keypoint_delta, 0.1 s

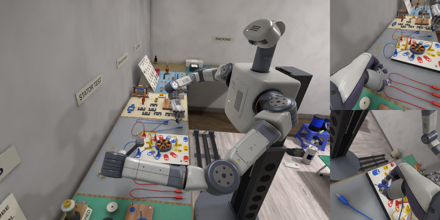R 104 635 1014, -7 99 -14, 46 -9 -89, 0, tips 16 36 124, 16 57 125, 7 44 63, -10 42 57, -22 41 51. L -112 587 571, 41 87 29, 58 0 -82, 8, tips 15 -30 125, 15 -63 125, 6 -43 74, -10 -40 66, -22 -39 60. Base. Camera 744, 2 48 88, 100 -3 0

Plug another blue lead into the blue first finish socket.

R506502490448485467451485469t503517494i503484494m500500499r500500500l501500500 L500500500503500497497500504t501500500i500499500m500500500r500499500l501500500 B500500500
